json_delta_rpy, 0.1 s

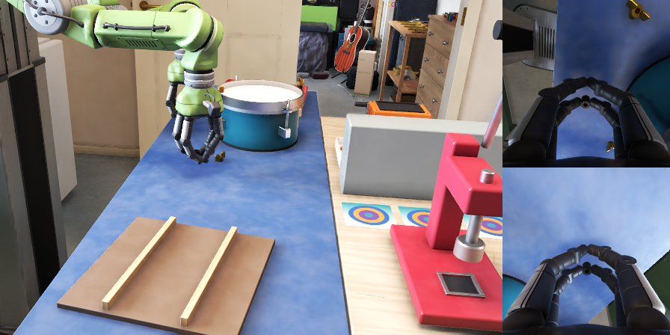R 449 -263 48, 1 0 -100, -84 -54 -1, 0, tips 18 -4 147, 18 8 146, -18 14 147, -18 -12 146. L 369 -4 45, 0 0 -100, 98 19 0, 0, tips 18 7 147, 18 -6 146, -18 -14 147, -18 13 146. Base. Camera 625 -1258 459, -6 92 -40, 100 8 4

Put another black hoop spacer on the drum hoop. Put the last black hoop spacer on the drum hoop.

{"right": {"position": {"x": 11.3, "y": 8.8, "z": 10.8}, "rotation": {"roll": 0.0, "pitch": -0.2, "yaw": 0.3}}, "left": {"position": {"x": 0.9, "y": 1.5, "z": 16.3}, "rotation": {"roll": 0.0, "pitch": 0.0, "yaw": 0.4}}}
